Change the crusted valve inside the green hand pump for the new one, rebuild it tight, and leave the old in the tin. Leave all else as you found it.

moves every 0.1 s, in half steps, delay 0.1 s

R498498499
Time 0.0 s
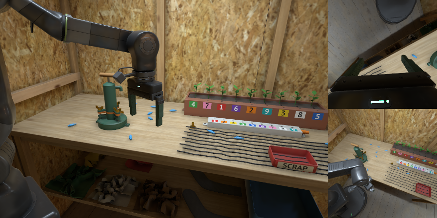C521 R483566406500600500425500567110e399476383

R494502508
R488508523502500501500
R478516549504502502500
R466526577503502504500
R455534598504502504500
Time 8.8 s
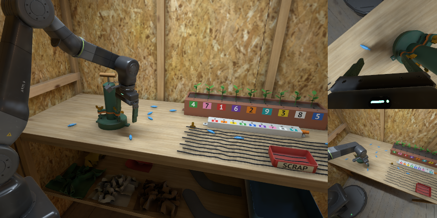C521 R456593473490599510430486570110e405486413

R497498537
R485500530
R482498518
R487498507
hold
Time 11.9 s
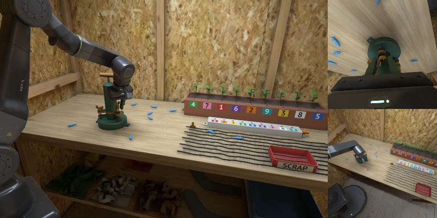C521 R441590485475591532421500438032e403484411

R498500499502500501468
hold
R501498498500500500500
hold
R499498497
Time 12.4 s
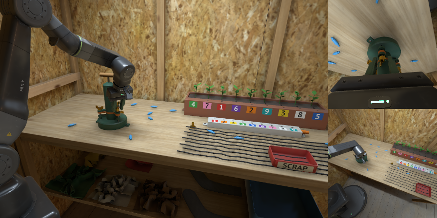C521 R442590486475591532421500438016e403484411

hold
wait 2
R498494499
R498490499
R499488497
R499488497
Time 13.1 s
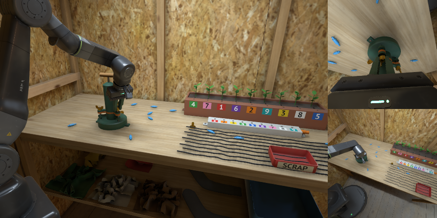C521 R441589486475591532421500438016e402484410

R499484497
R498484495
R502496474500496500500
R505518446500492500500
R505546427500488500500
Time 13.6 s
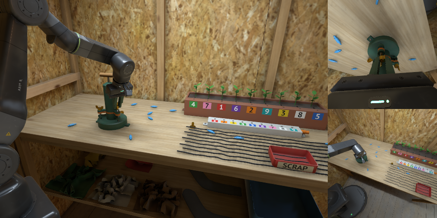C521 R442588482474591531423500437016e402482407

R506566420500488500500
R506578429500490500500
R505578445500492500500
R503566468498494499500
R501548485
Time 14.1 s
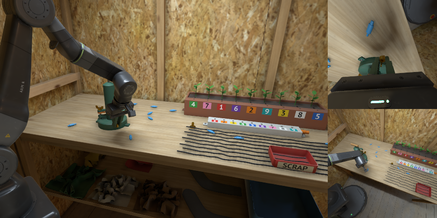C521 R444606465471591529429500430016e410485409

R499532493
R497518496
R498506499
hold
hold
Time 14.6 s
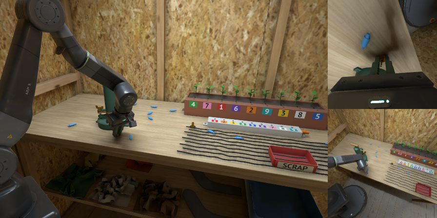C521 R444613464471591528429499429016e412487412

R498498499500500500512
hold
hold
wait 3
R502492496
R506480492
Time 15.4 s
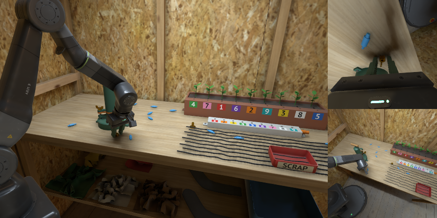C521 R444612464471591528429499429028e412487411

R503468490
R494460490499504497500
R470460496495510493540
R437460504490518488540
R412464514486524484540
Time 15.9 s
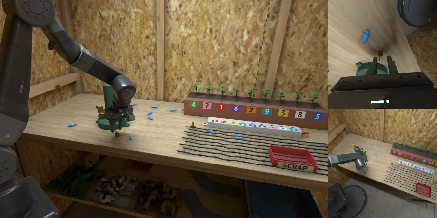C521 R440604462476593527426500433028e401481404

R400466521484528483540
R399466532484530483540
R402466540484532483536
R409468548484532483500
R415470554484530483500
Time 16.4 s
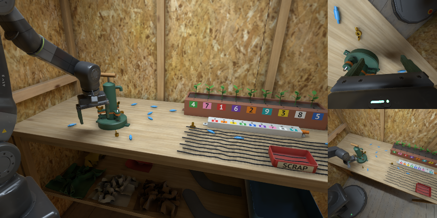C521 R412594472500599515410506457110e382477398

R424472554487526485500
R439476546488522487500
R457482532491518491500
R473488522496512496500
R486494511499506497500
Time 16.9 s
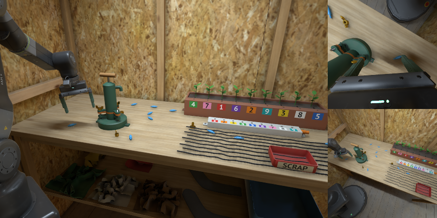C521 R397588482513599504405513473110e376478405

hold
hold
hold
hold
hold
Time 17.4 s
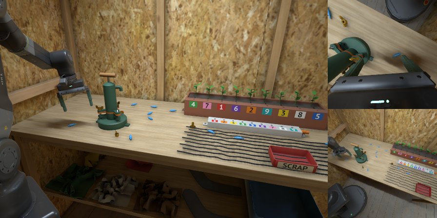C521 R396588483514599504404514475110e375478405

R503500499
hold
hold
hold
R524508492
R546518485
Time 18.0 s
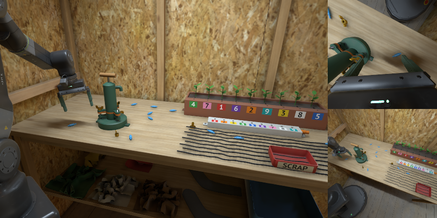C521 R398589483513599504404514474110e376479406

R541524489499500502500
R523526498
R525518508
R532506516
R522500527
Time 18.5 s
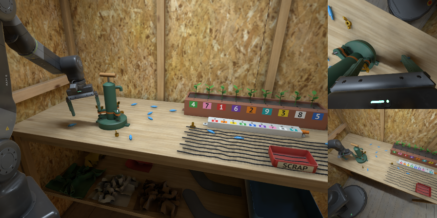C521 R408594485513599503404513475109e379480411

R506500537
R494498539
R483498538
R470498525
R460498504
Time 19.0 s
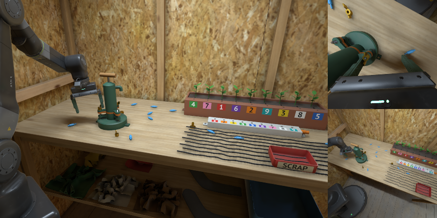C521 R405594493513599503404513475110e378483417

R464498482
R475498465
R489498459
R505498455
R521498463
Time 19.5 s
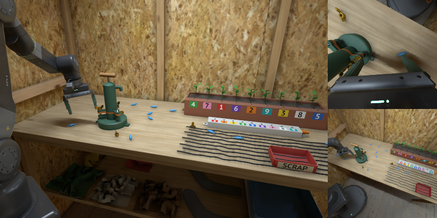C521 R400594486513599504404513474110e377481411

R532498471
R539498493
R541500512
R524500528
R508500538
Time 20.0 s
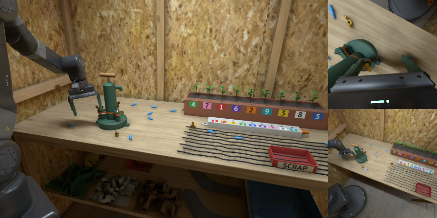C521 R408593486512599504404513474110e380481412

R493500541
R481498538
R469498522
R461498503
R465498480
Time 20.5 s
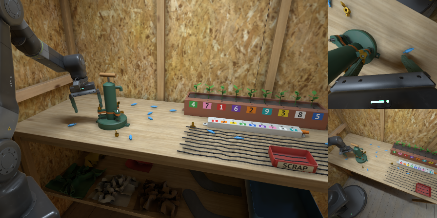C521 R403593493513599503404513475110e378483417

R475498465
R492498458
R506498456
R522498464
R533498474
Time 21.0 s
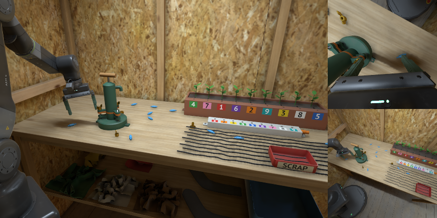C521 R402593484513599504404513474109e377480410

R538498495
R540500513
R523500530
R505500538
R491498540
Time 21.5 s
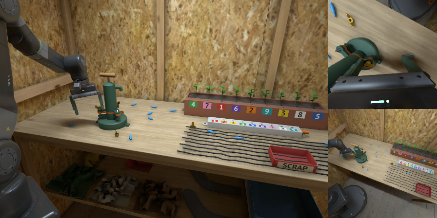C521 R408593488513599503404513475110e380482414

R481498538
R469500522
R460500500
R465498480
R478498464
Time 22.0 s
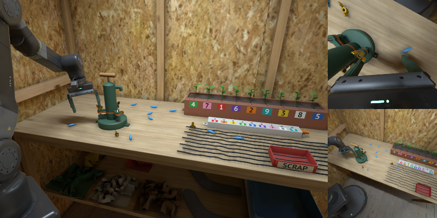C521 R401593492513599504404513475110e377482415

R492498458
R507498454
R524498465
R535498475
R538498496
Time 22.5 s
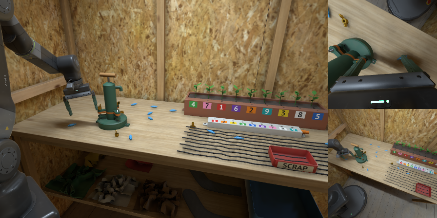C521 R403593483512599504404513474109e378480409

R539498515
R523500530
R504500540
R488498541
R479498537
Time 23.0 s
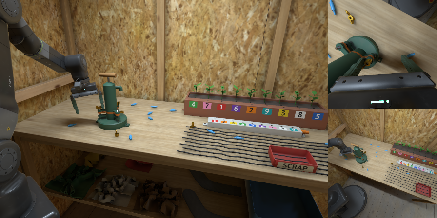C521 R408593490513599503404513475110e379482415

R468498520
R460498500
R466498478
R479500462
R495498457
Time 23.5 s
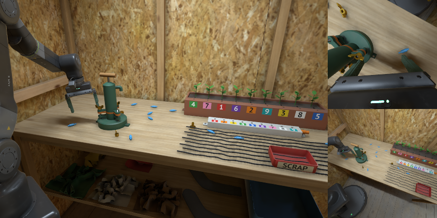C521 R400593490513599504404514474110e376482413

R509498455
R524498465
R534498477
R539498497
R539498515
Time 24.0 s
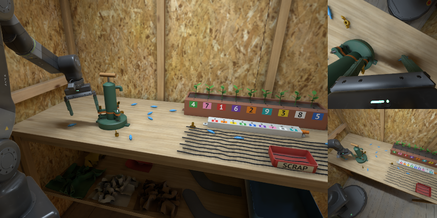C521 R406593483512599504404513474109e379480409

R524500523
R508500524
R500498513
hold
hold
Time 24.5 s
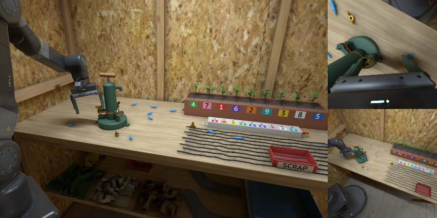C521 R409593488513599503404513474110e380481413

hold
hold
hold
R498498499
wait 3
R499486497
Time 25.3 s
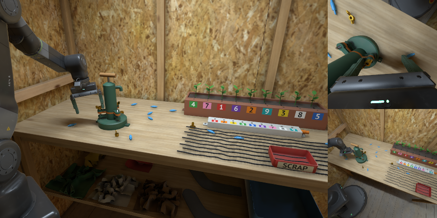C521 R408593488513599504404513474110e380481413

R499470497500500500460
R502458496500500500460
R503454499503506499460
R508462502515542496500
R513472506527580496460
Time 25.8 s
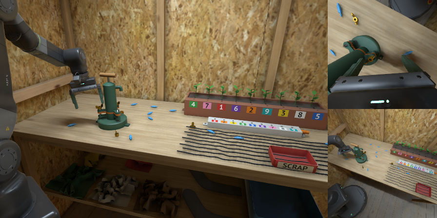C521 R409583488515599506402515487085e379479407

R519482507532598494460
R522492509534602495462
R521502508534600495500
R520508505531594496500
R514512503527582496500
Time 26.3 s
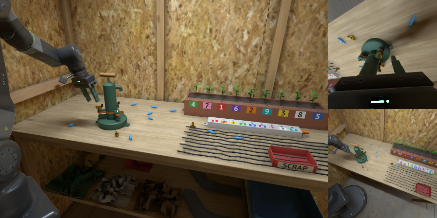C521 R414582490529595515426512567032e378479406

R511512501522566496500
R507510499517546497500
R505506498512530499500
hold
R501500498501504498500
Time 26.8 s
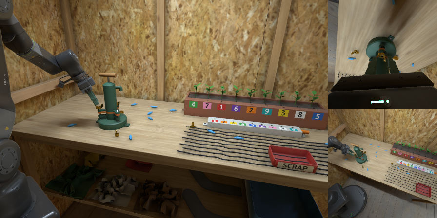C521 R416584491538591514465500594032e378479408

hold
R499500497500500500500
hold
R504504497500492500500
R505510498500482500500
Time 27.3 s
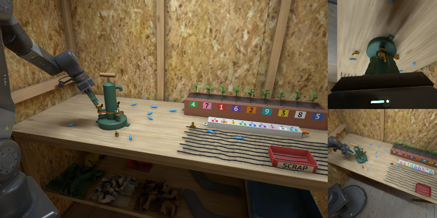C521 R416585491538591515464500593032e378480408

R509518500500482500500
R511524501502486501500
R510522503
R506514501500496500500
hold
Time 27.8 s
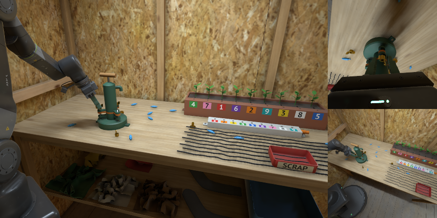C521 R418590492536591519454500589032e379480410

hold
R502498496500500500468
hold
R501500498
hold
hold
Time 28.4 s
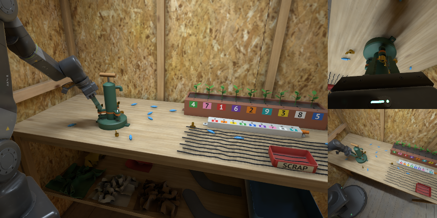C521 R418590492536591519453500588017e379480411

R499498497
hold
hold
R501494498
R501490498
R499488497
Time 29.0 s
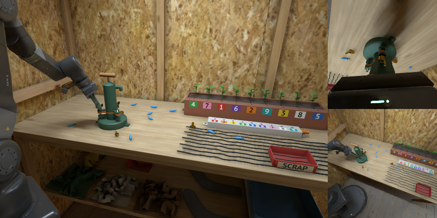C521 R418589492536591519453500588016e379480410

R499488497
R501486498
R497484496500502500500
R479496485500512500500
R455516473500522500500
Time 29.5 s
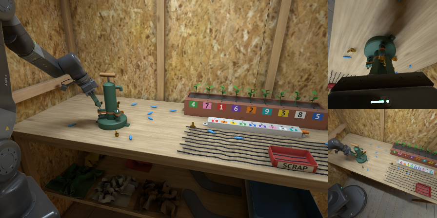C521 R417587490537591518457500590016e378479408

R437544464500528500500
R431568459500530500500
R440580463500528500500
R454580472501522503500
R473566482501512503500
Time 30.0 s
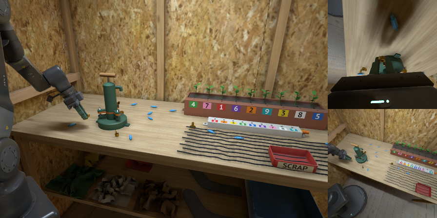C521 R401604482540591508480500598016e371483416

R487550489499506502500
R497532496
R501518498
R501506498
hold
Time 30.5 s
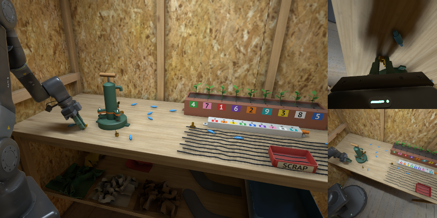C521 R399613481540591507483500599016e370486422

hold
R501498498502500501512
hold
hold
hold
hold
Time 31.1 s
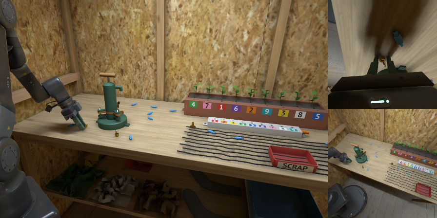C521 R399613481540592507483499598028e370486422

hold
R499496497
R495484497
R489468499500500500540
R487448509499504502540
R486430524497508505540
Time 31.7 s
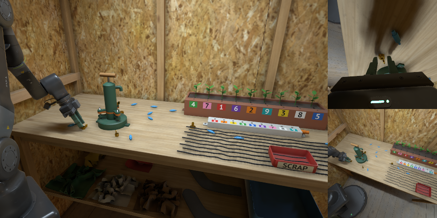C521 R397606481539592507484500599028e370484417

R491418549496512512540
R503414571496516516540
R524426586496518518540
R543444593495520520540
R562466596495522520540
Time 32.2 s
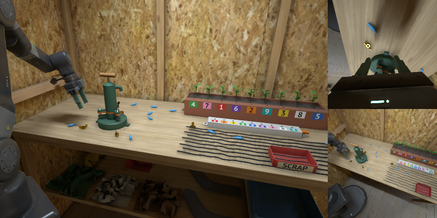C521 R400586501526597498498502600068e374486422

R576480594496520518540
R585494590496520518528
R589500581496520516500
R597506569496518516500
R599508556496518516500
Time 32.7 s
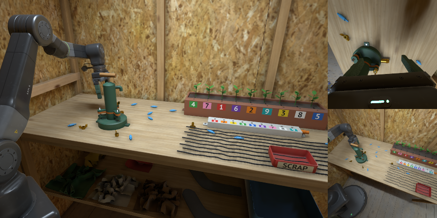C521 R426585526506599489518510598110e388504446

R592510539497516514500
R576510522498514513500
R553506511500510509500
R534504504
hold
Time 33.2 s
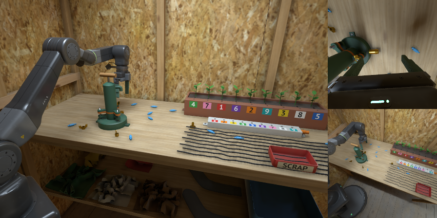C521 R441588531497599487526514596110e402519456

R504498497500500500500
hold
hold
R496508485
R494518472
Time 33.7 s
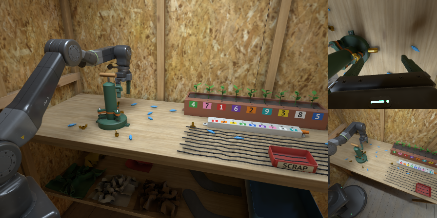C521 R441589530497599487526514596110e402518456

R492522476
R487524489
R476518495
R467506490
R471496474
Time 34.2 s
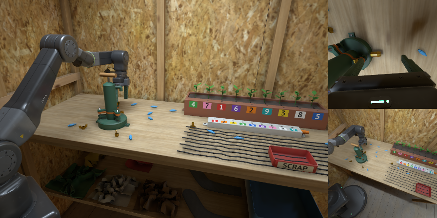C521 R436594527497599487525514596110e399514453

R483498462
R503498459
R522498464
R537498476
R542498488
